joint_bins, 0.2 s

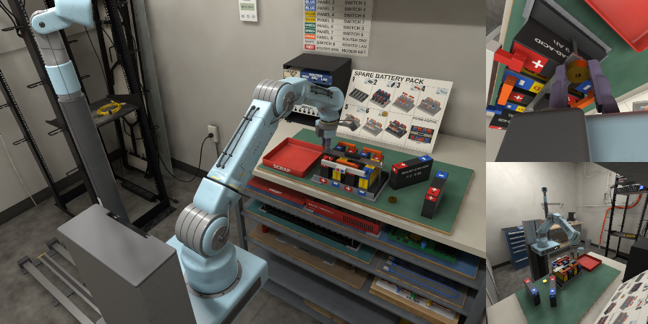R joints 2 50 -3 68 -17 73 -163, 697 -43 134, 0 0 -100, 69 73 0, 25. Torso joints 581. Base. Camera -374 -525 836, 64 54 -54, 60 -80 -9

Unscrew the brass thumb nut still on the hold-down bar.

128 128 128 128 128 128 128 0 128 128 128 128
